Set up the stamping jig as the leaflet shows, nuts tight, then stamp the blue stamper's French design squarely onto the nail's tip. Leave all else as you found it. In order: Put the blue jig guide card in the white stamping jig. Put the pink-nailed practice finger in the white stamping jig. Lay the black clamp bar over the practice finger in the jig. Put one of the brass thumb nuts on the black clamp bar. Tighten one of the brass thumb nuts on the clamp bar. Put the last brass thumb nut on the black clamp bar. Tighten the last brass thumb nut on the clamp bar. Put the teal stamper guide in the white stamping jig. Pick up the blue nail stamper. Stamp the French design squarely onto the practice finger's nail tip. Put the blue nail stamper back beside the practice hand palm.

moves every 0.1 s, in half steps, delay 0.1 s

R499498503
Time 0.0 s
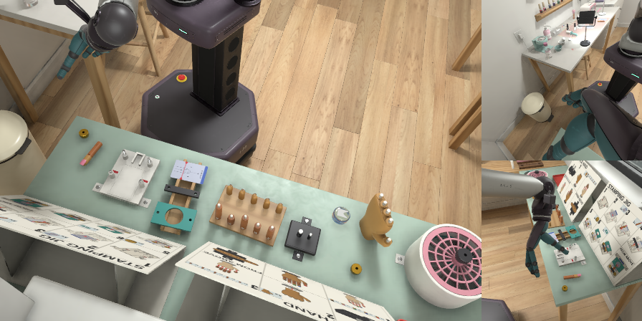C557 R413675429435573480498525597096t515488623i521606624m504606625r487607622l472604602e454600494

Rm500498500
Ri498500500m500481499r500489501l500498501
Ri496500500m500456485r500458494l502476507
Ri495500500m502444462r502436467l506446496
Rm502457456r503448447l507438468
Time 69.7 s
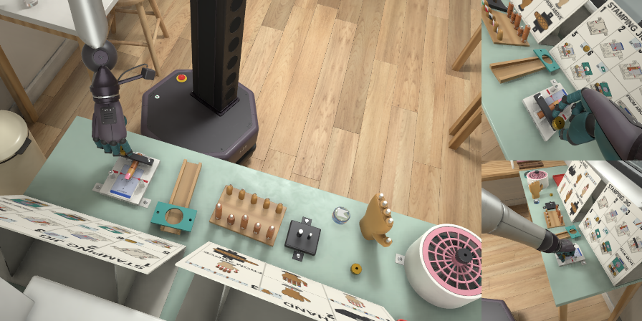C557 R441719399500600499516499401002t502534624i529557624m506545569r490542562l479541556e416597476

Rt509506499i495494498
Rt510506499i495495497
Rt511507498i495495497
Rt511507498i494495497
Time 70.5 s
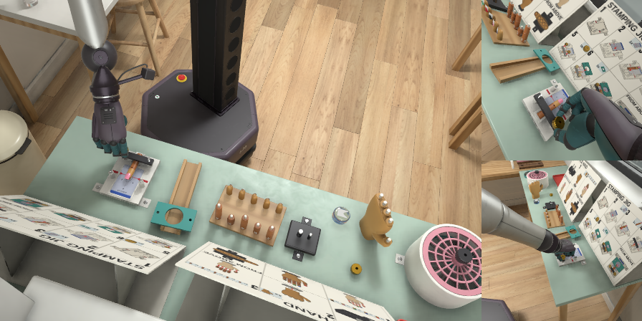C557 R441719399500600499517499401010t512529624i518563625m506545569r490542562l479541556e416597476

Rt505500499i498502500
Rt503497499i499505500
Rt502496499
Rt496497500i503503500
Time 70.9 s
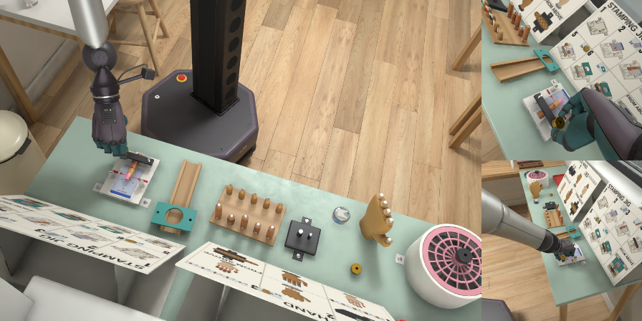C557 R442719399500600499517499401014t517527624i515566625m507545569r490542562l479541556e416597476

Rt489500500i510500500
Rt484505500i514496500
Rt486508500i514493500
Rt493509500i506492500
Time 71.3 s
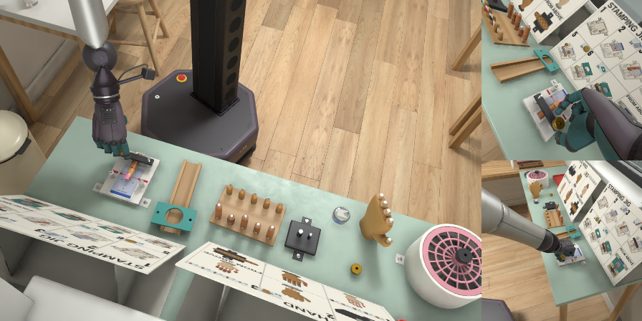C557 R442719399500600499517499401013t504527624i527566625m506545569r490542562l479541556e416597476

Rt502510500i499491499
Rt508511499i494489497
Rt510507500
Ri495494498
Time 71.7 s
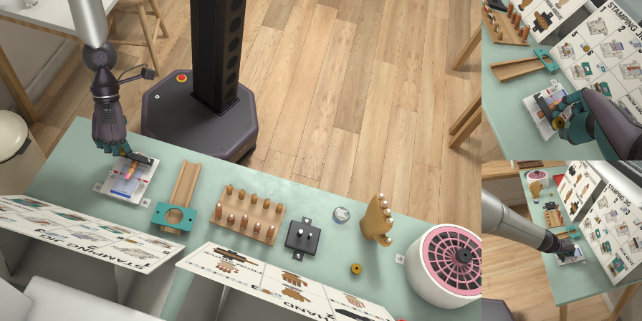C557 R441719399500600499516499401002t502535624i529557624m506545569r490542562l479541556e416597476

Rt509506499
Rt510506499i494495498
Rt511506498i494495497
Rt512507497i494494497
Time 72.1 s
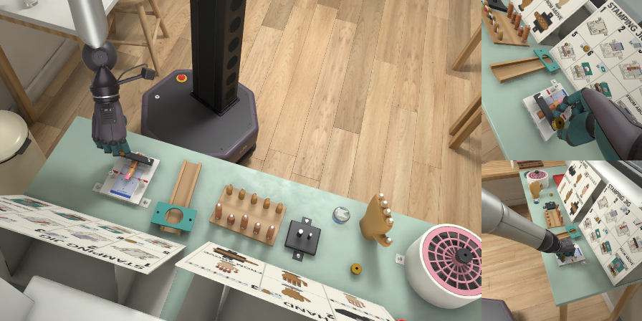C557 R441718399500600499517499401006t505532625i525559625m506545569r490542562l479541556e416597476

Rt512508497i494493497
Rt511510497i495492497
Rt509511497
Rt505501500i497501500
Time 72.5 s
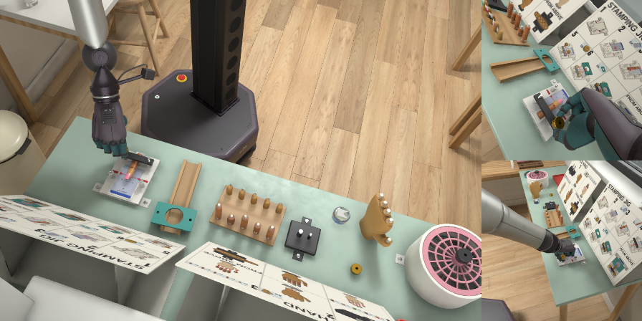C557 R441719398500600499517499401010t513529624i517563625m506545569r490542562l479541556e416597476

Rt504498499i498503500
Rt503496499i498505500
Rt500497500i501504500
Rt492499500i507502500
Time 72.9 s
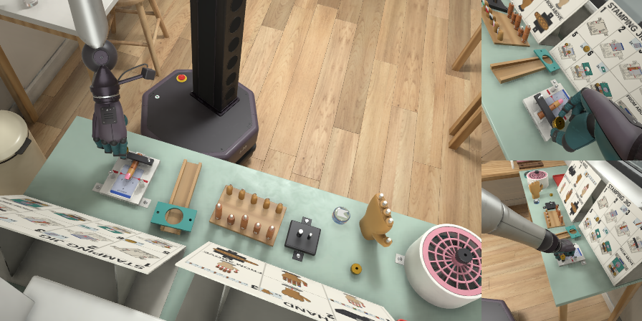C557 R442719399500600499517499401015t517526624i515566625m507545569r490542562l479541556e416597476

Rt485503500i513497500
Rt484507500i514493500
Rt490508500i509492500
Rt499509500i502492499
